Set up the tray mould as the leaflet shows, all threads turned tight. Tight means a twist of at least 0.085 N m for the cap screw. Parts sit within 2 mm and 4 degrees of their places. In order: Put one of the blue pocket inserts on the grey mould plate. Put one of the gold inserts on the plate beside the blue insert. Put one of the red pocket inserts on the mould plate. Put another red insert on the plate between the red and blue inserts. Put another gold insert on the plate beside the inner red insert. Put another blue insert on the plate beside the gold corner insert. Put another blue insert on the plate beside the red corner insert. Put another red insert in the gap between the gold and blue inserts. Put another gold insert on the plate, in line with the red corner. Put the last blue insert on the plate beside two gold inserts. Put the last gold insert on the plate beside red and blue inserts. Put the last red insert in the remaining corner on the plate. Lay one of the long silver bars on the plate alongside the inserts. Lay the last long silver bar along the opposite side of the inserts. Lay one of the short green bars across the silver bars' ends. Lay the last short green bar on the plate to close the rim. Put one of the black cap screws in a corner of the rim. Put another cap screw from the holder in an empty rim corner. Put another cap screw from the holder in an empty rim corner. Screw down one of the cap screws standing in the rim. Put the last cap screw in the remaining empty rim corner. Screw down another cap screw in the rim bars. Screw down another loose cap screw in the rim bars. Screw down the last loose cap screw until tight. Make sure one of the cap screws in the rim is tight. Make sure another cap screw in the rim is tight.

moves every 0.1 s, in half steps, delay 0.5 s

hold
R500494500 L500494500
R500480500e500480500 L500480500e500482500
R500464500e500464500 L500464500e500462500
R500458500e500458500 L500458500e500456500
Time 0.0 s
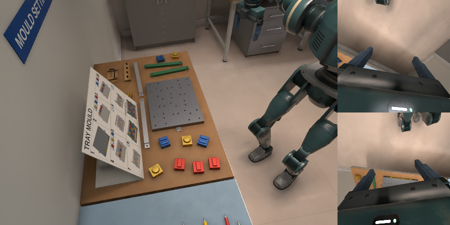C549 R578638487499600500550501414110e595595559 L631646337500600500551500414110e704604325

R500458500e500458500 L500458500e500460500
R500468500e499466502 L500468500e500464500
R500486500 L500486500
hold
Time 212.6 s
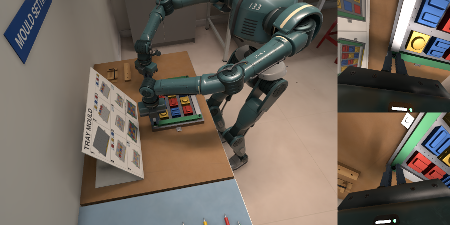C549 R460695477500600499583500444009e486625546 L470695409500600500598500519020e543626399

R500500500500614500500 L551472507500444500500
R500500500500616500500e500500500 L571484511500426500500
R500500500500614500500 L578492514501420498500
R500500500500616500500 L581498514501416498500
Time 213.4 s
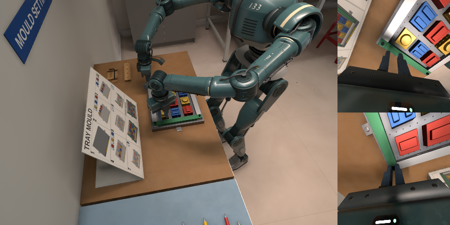C549 R460695477500600499483499401009e486626547 L485688411500600500574500567022e554623384

R500500500500614500500 L578504514501416498500
R500500500500616500500 L574510513500420497500
R498500499500618500500 L564516510498430499500
R498500499500616500500 L545522508500450500500
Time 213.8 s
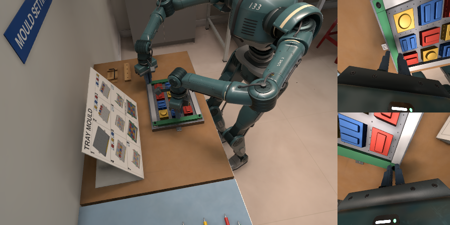C549 R460695477500600499413499451009e486628547 L503688414500600500519500598022e566625374

R498500499500614500500 L520526503501474498500
R498500499500616500500 L504524501501490498500
R498500499500616500500 L499514502
R498500499500614500500 L500506500
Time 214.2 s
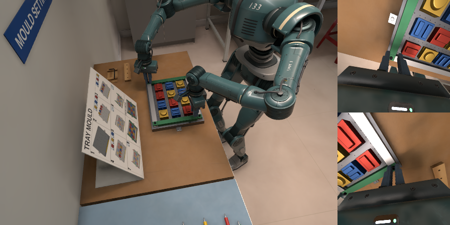C549 R460695477499600499407500537009e487630547 L519691416500600499462500592022e577627369

R498500499500616500500
R500500500500616500500
R500500500500616500500
R501500498500616500500
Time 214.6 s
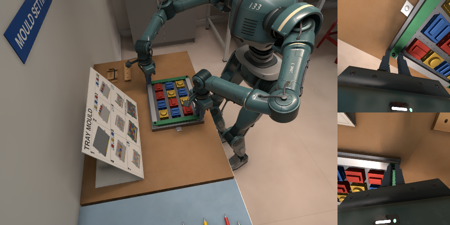C549 R460695477500600499469501595009e488632547 L521695417500600500450500587022e578630369

R501500498500618500500
R498500499500616500500
R498500499500618500500
R500500500500590500500
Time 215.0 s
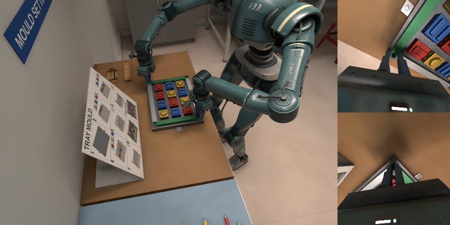C549 R460695477499600499554501584009e488635547 L522696417500600500451500587022e579630369

R500500500500544500500
hold
hold
L500500500500500500478
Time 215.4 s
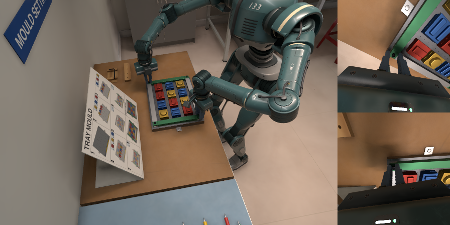C549 R460695477499600499599501511009e490638547 L522695417500600500451500587022e579630369

hold
hold
L500500500499502502500
L502500501499508502500
L502500501500514500500
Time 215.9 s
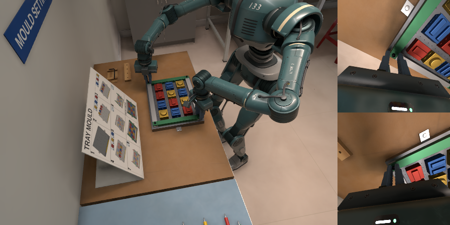C549 R460695477499600499600501492008e490639547 L522695417500600500451500587022e579630369

L502500501501520498500
L500500500500524500500
L499500502500528500500
L499500502500532500500
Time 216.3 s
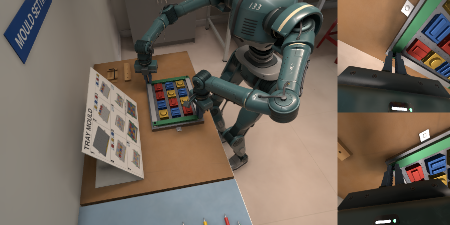C549 R460695477499600499600501492008e490639547 L522695417499600500452500588009e579630369

L499500502500534500500
L500500503500536500500
L500500503500536500500
L499500502500538500500e497490498
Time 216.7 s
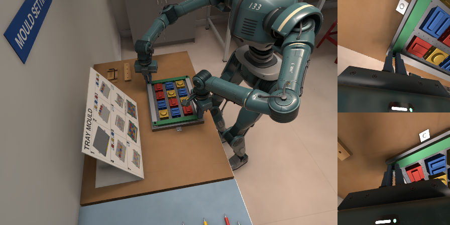C549 R460695477499600499600500492008e490639547 L522695417500600500469500595009e578629369

Re497492500 L499500502502542501500
L499500502502544501500
L500500503500544500500
L500500503500546500500
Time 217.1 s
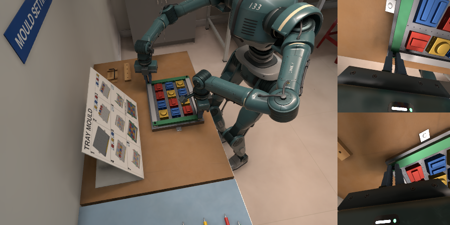C549 R460695477499600499600501492008e490639547 L522695417500600499495501600009e578629369

L500500503501548498500
L502500501501548498500
L502500501500550500500
L502500501500548500500
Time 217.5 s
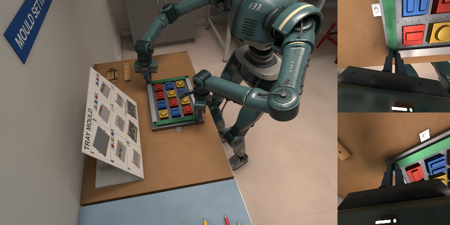C549 R460695477499600499600500492008e489638547 L522695417500600499527501596008e577627368

L500500503501530498500
L500500503501512498500
hold
hold
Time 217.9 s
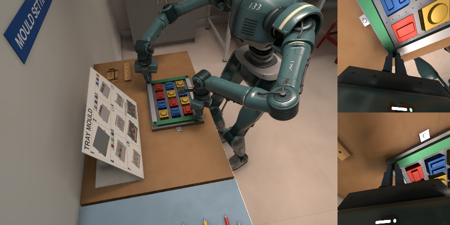C549 R460695477499600499600500492008e489638547 L522695417500600499556501583009e577626368

L502502501500506500500
L502502501500514500500
L502502501500520500500
L502502501500524500500
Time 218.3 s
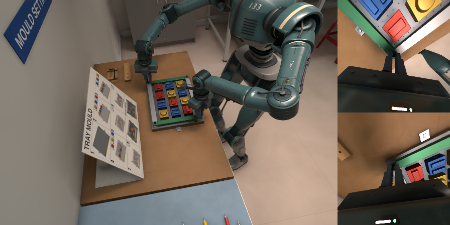C549 R460695477499600499600500492008e489638547 L522696417500600499571500571009e577625368

L502502501501526498500
L502502501501530498500
L502502501500534500500
L502502501500534500500
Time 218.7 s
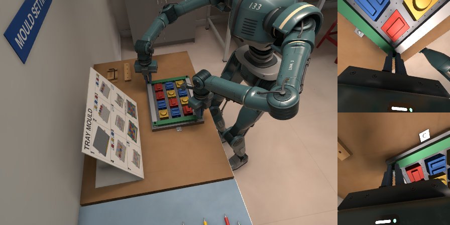C549 R460695477499600499600501492008e489638547 L522696417500600499577501563009e577625368

L502502501501536498500
L502502501501538498500
R500500500 L500500500500498500500
hold
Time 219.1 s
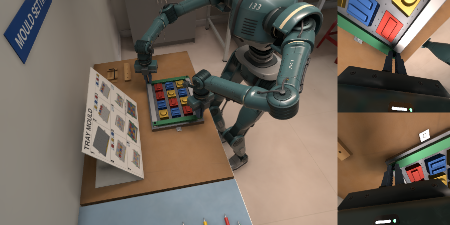C549 R460695477499600499600500492008e489638547 L521696417500600499588500547008e576625368

hold
hold
hold
R500500500500500500510 L501500498500540500500
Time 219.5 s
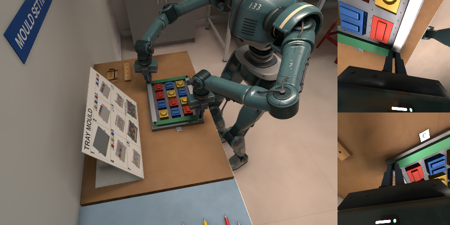C549 R460695477499600499600501492008e489638547 L522696417500600500597500525008e576624368

R500500500500500500509 L501500498500582500500
L503502500500596500500
R500500500500492500500 L502502501500596500500
R500500500500452500500 L502500501501596498500
R500500500500408500500 L500500500501596498500
